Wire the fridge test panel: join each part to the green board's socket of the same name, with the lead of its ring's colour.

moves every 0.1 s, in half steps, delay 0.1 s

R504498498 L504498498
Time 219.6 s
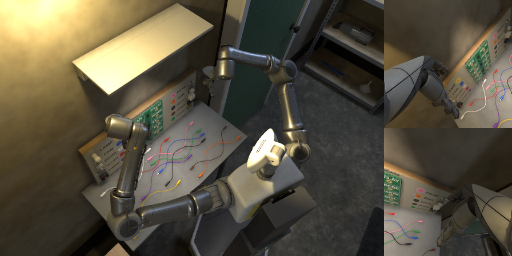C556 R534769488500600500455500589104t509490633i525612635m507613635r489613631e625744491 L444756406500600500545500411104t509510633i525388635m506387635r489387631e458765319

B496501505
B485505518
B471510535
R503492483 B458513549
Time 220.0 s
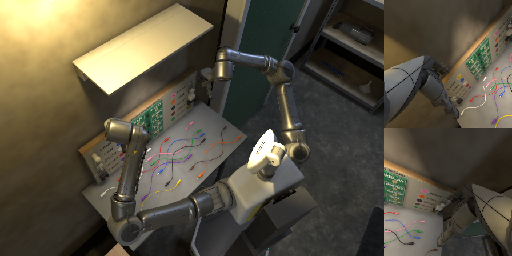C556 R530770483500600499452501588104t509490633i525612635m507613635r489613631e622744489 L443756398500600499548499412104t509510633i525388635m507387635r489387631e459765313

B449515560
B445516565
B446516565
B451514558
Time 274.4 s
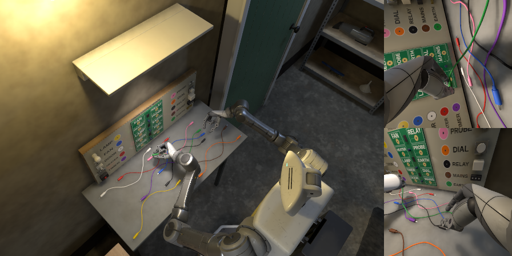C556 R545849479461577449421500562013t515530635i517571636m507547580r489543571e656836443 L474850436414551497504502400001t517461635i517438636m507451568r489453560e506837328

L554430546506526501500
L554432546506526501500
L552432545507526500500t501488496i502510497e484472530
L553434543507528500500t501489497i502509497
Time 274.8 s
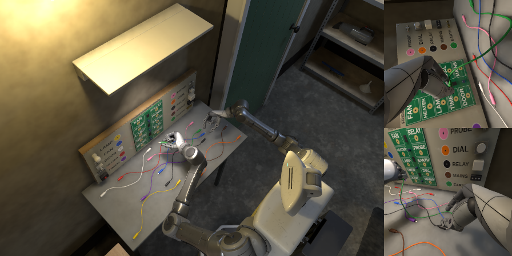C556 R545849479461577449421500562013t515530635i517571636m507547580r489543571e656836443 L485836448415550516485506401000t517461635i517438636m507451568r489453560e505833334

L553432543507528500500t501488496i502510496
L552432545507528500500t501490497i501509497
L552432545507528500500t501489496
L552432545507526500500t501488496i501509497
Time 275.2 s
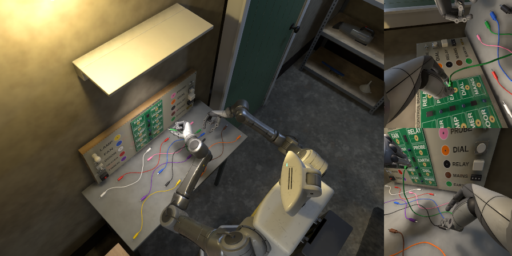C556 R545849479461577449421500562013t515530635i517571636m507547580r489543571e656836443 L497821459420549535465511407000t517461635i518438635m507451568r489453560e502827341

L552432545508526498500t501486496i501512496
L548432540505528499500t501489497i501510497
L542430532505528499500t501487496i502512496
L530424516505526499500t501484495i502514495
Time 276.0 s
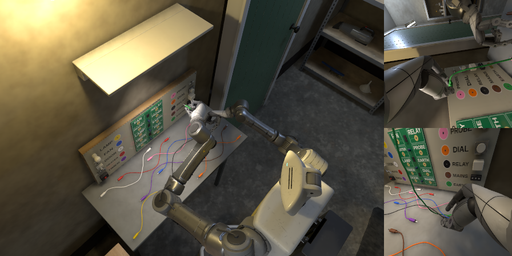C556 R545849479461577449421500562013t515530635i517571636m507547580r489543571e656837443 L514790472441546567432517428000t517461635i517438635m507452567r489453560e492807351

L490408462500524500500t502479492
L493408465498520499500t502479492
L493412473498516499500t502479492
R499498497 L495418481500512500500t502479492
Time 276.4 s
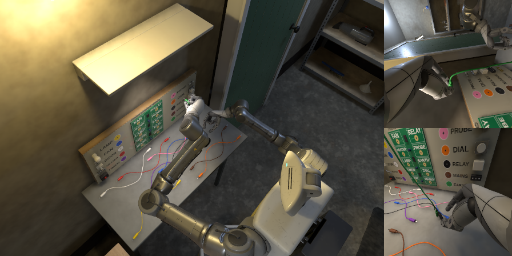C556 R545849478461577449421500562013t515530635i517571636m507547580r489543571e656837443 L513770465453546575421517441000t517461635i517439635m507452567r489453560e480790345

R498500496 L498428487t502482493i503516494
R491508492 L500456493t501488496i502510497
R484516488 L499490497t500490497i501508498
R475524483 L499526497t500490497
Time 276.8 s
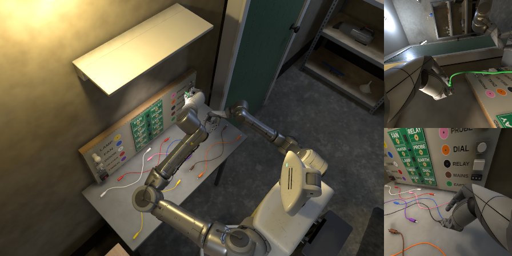C556 R544850478461577449421500562013t515530635i517571636m507547580r489543571e656837442 L513756462457546578418517445000t517461635i517438635m507452567r489453560e476778345

R468530479 L498554496t500490497i501509497
R466532479 L498568496t501490497
R468532479 L500566496t501490497
R474526482 L502556497t501489497
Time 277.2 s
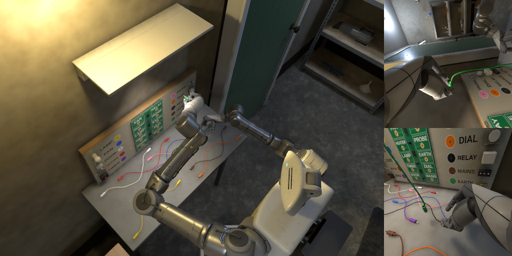C556 R537856475461577449421500561013t515530635i517571636m507547580r489543571e651840440 L512766463457546578418517445000t517461635i517438636m507452567r489453560e477786343

R480518486 L502544497t501490497
R489508491 L502522497t501489497
L500506496t501489497
Lt501489497
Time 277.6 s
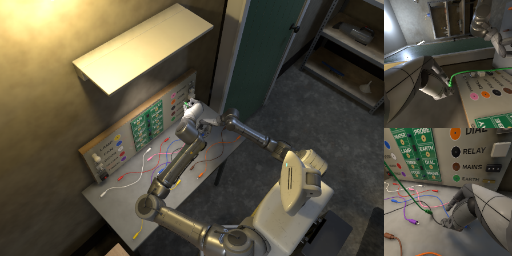C556 R533861472461577449421500561013t515530635i517571636m507547580r489543571e647842438 L512776463457546578418517445000t517461635i517438635m507452567r489453560e478793341

Lt501489497
Lt500489497
Lt500489497
Lt500489496
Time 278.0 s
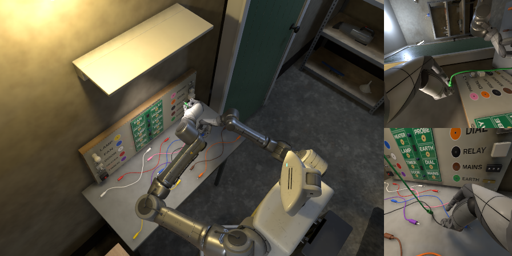C556 R533861472461577449421500562013t515530635i517571636m507547580r489543571e647842438 L512776463457546578418517445000t517461635i517438635m507452567r489453560e478793341

L500496496t500489496
Lt500490496
Lt500490497
Lt500490497
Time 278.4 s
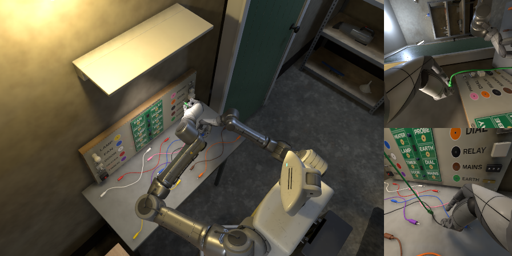C556 R533861472461577449421500562013t515530635i517571636m507547580r489543571e647842438 L512776462457546578418517445000t517461635i517438635m507452567r489453560e478793341

Lt500489497
Lt500489497
Lt500489497
Lt500489497
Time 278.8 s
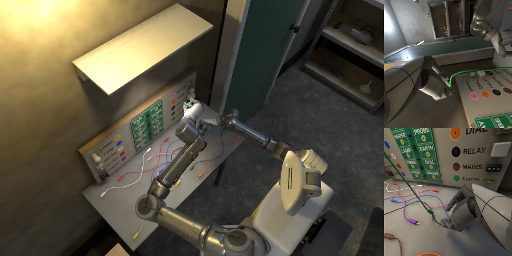C556 R533861472461577449421500562013t515530635i517571636m507547580r489543571e647842438 L512776462457546578418517445000t517461635i517438635m507452567r489453560e478793341

Lt500489497
Lt500489497
Lt500489497
Lt500489497
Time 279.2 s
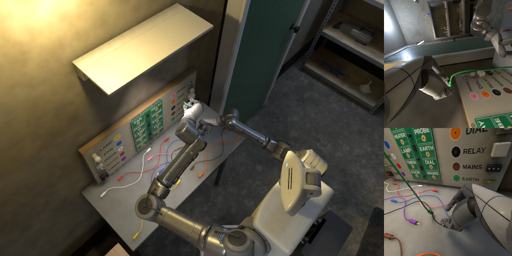C556 R533861472461577449421500562013t515530635i517571636m507547580r489543571e647842438 L512776462457546578418517445000t517461635i517438635m507452567r489453560e478793341

R497500493504500505500 Lt500489497
R489506484516502512500 Lt500489497
R482510475524502514500 Lt500489496
R480510472527502516500 Lt500489496
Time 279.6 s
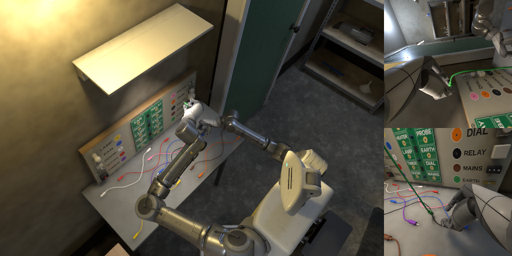C556 R532862471457578453422494562013t515530635i517571636m507547580r489543571e648844435 L512776463457546578418517445000t517461635i517438635m507452567r489453560e478793341

R479510473526502518500 Lt500490496
R480510474526502518500 Lt500490497
R482508475524502514500 Lt500490497
R482506475515502509500 Lt500489497
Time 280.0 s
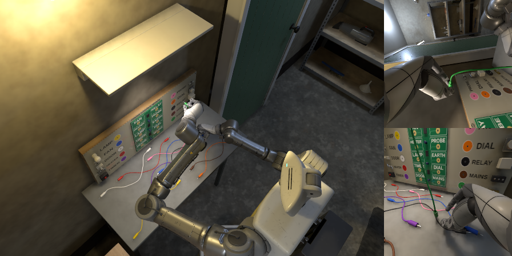C556 R527864467447579470424472559013t515530635i517571636m507547580r489543571e648850425 L512776462457546578418517445000t517461634i517438635m507452567r489453560e478793341

R483502474508502507500 Lt500489497
R483498474 Lt500489497
R486496480502500501500 Lt500489497
R494498490 Lt500489497
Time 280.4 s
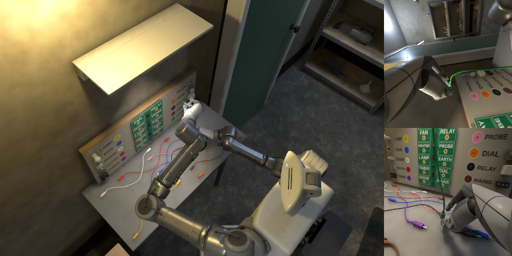C556 R523865462442578477427464558013t515530635i517571636m507547580r489543571e646853418 L512776462457546578418517445000t517461635i517438635m507452567r489453560e478793341

Lt500489497
Lt500489497
Lt500490497
Lt500490497
R500498500 Lt500489497
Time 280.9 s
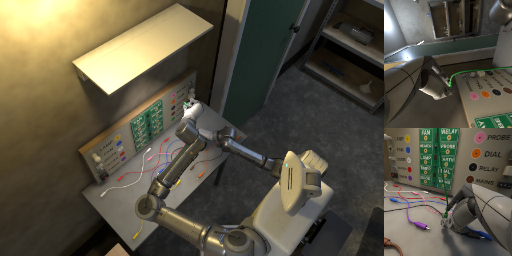C556 R522865461443579477427463557013t515530635i517571636m507547580r489543571e645854417 L512776462457546578418517445000t517461635i517438635m507452567r489453560e478793341

Rt501505500i500496500 Lt500489497
Rt501507500i500494500 Lt500489497
R501498498 Lt500490497
Rt501505500i500494500 Lt500490497
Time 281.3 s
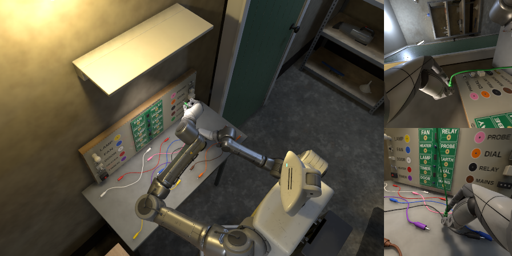C556 R522865461443579477427464557006t516535635i517566636m507547580r489543571e645854417 L512776462457546578418517445000t517461635i517438635m507452567r489453560e478793341

Rt501505500i501494500 Lt500489497
Rt501505500i501494500 Lt500489496
Rt501504498i501495498 Lt500489497
Rt501511496i502488495m500500498r500500498 Lt500490497
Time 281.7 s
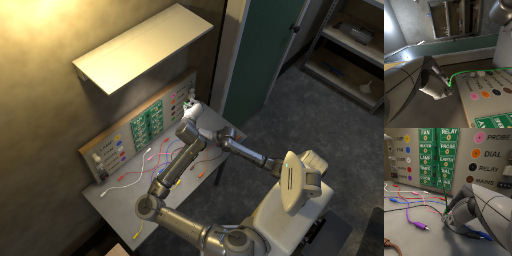C556 R522865461443579477427463557001t516538635i517563637m507547580r489543571e645854417 L512776462457546578418517445000t517461635i517438635m507452567r489453560e478793341

Rt502518493i503482492m500500496r500500497 Lt500490497
Rt502521492i503481492r500500497 Lt500489497
R501490498t502520492m500500497r500500497 L500504496t500489497
R501476498504498500500t502520493m500500497r500500497 L499518495501500498500t500489497
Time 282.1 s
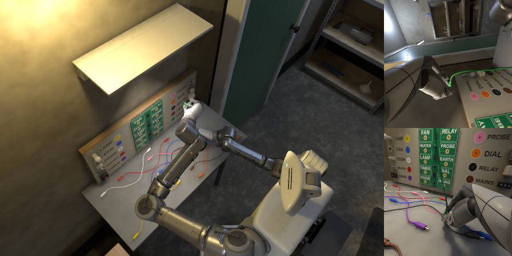C556 R522865461443579477427464557000t517539634i517561635m507548577r489544568e645854417 L512776462457546578418517445000t517461635i517438635m507452567r489453560e478793341

R503462499512496503500t502519493m500500497r500500497e497494510 L498526492t500490497
R503456502520494502500t502519493m500500497r500500497e502492515 L496526488502498497500t500490496
R505454503526490504500t502520493m500500497r500501497e509488524 L493524484505496496500t500489496
R506452506532488505500t502520493m500500497r500501497e515486530 L491522483506494494500t500489497
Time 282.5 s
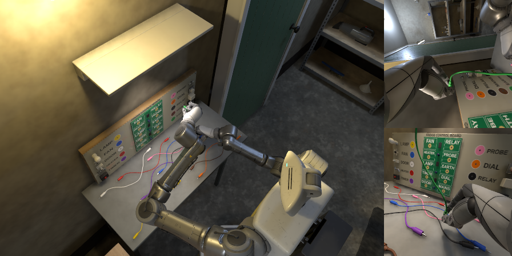C556 R522858462442580483425457551000t517539634i517561635m507548573r489544565e645853419 L511781461457546578419519444000t517461635i517438635m507452567r489453560e479798338

R506452506534488506500t502520493m500500497r500501497 L492520481506494494500t500490497
R508452507534488506500t502520493m500500497 L492520481506494494500t500490497
R509452505534488506500t502520493m500500497r500501498 L490520482506494494500t500489497
R507454504534488506500t502520493m500501498 L490520482507494492500t500489497
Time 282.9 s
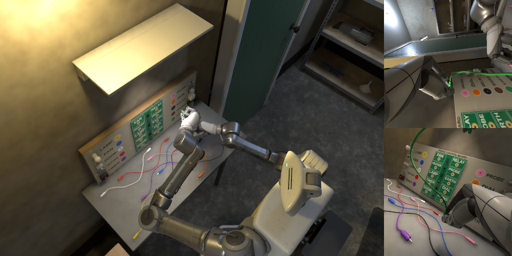C556 R524847465440580498424443531000t517539634i517561635m507548570r489545561e650849426 L509786457456545578423525442000t517461635i517438635m507452567r489453560e481807334

R506454506535488507500t502520493r500502499 L492520481507494492500t500489497
R506454506535488507500t502520493 L491520480506494494500t500490497
R508452507535488504500t502520493 L491520480506496494500t500490497
R508454507535488504500t502520493 L490520482506496494500t500490497
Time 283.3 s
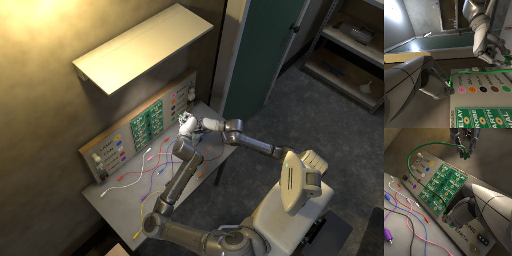C556 R525837467436575514425435508000t517539634i517561635m507549568r489547560e654844433 L507791454455543578427532440000t517461635i517438635m507452567r489453560e484815329

R507456504534488506500t502520493 L490520482506494494500t500489497
R507454504534488506500t502520493 L491522480506494494500t500489497
R508452507534488506500t502520492 L491520480506494494500t500490497
R508454507534488506500t502520492 L491518480506494494500t500490497
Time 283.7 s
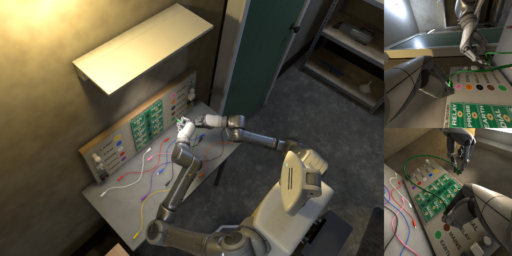C556 R526827469431568527428433483000t517539634i517561635m507549568r489547560e659837441 L504796450454542578431538439000t517461635i517438635m507452567r489453560e488823324

R508456507534488506500t502520493 L491520483506494494500t500490497
R508456507536488505500t502519493 L490520482506494494500t500489497
R508456507536488505500t502519493 L490520482506494494500t500489497
R508454507534488506500t502520493 L491520480506494494500t500490497
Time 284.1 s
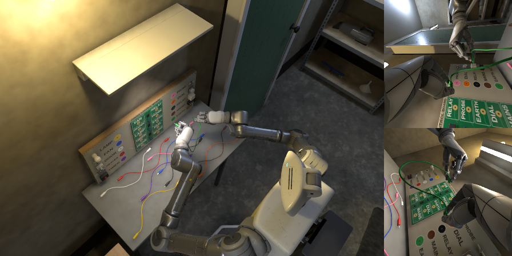C556 R527817472426556537433438460000t517539634i517561635m507549568r489547560e664827450 L502800447453541578435543437000t516461635i517438635m507452567r489453560e493830319

R508454507534486506500t502520493 L491520480506494494500t500490496
R507456509535488504500t502520493 L491520480507494492500t500490496
R505464508527490505500t502520493 L493516484506496494500t500489497
R502480501t502520493 L496508491t500489497
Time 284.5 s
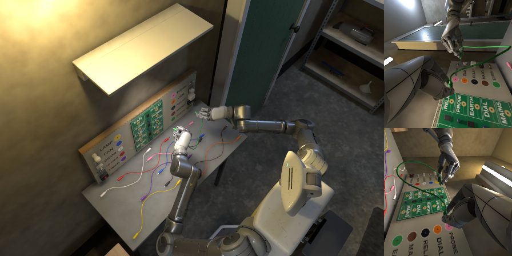C556 R529808474420543543440448439000t517539634i517561635m507549568r489547560e669814458 L500805444452541578440550437000t517462634i517438635m507452567r489453560e499837314

R499494497504498500500t502520493 Lt500489497
R500500496t502520492 Lt500490497
R500498496500500500500t502520492 Lt500490497
Rt502520493 Lt500490497
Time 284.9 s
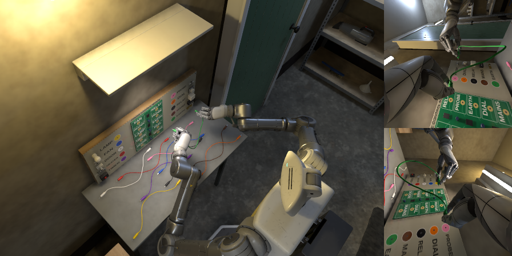C556 R529806475419540543441450436000t517539634i517561635m507549568r489547560e669810460 L500806443451540578441550437000t517461635i517438635m507452567r489453560e500839313

Rt502520493 L500498496t500490497
R500498496t502520493 Lt500490497
Rt502520493 Lt500490497
R500498496t502520493 Lt500490497
Rt502520493 Lt500490497
Rt502520492 Lt500490497
R499502497t502520492 L499500497498500499500t500490497
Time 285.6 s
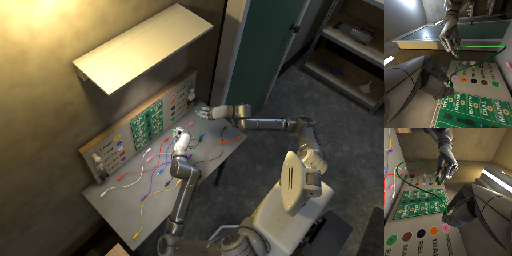C556 R529806475419541543441450437000t517539634i517561635m507549568r489547560e669811460 L500806443451540578441550437000t517461635i517438635m507452567r489453560e500839313

R489534503507500492500t502520492 L493514508491502507500t499490497
R476572509516500484500t502520493 L486530520482506515500t499490497
R469588512521498480500t502520493 L480540525478508517500t500488496i502510496
R469592512521498480500t502520493 L478542524476510516500t500486496i502512496
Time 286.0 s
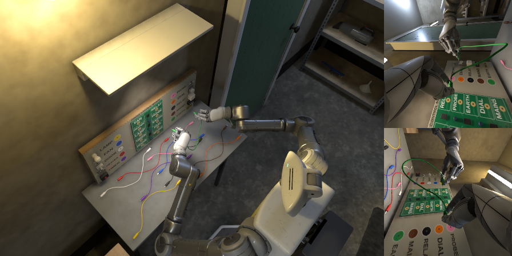C556 R526814476422542545438457434000t517539634i517561635m507549568r489547560e667811461 L498809445451543576437542435000t517461635i517438635m507452567r489453560e496834314

R471592513521500480500t502520493 L481540524476510516500t500484495i502514495
R472592511520500479500t502520493 L482540522478508517500t500482494i502515494
R474592512520500479500t502520493 L481540524478508517500t500481493i503518493
R471590513521498480500t502520493 L481540524476508516500t501479492i504519492
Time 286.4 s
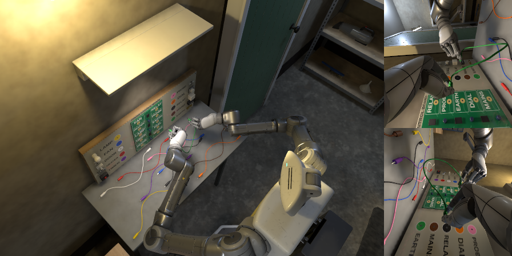C556 R520836480428546552434478428000t517539634i517561635m507549568r489547560e659812462 L494819451449549571429522434000t517461635i517438635m507452567r489453560e486823318

R467578515518498481500t502520492 L478536529477508514500t501479492
R464564518514500485500t502520492 L475528534483508513500t501479492i503519492
R459542522509500489500t502520493 L471516536489504507500t501480492
R454520526506500494500t502520493 L467506539493502503500t501480492
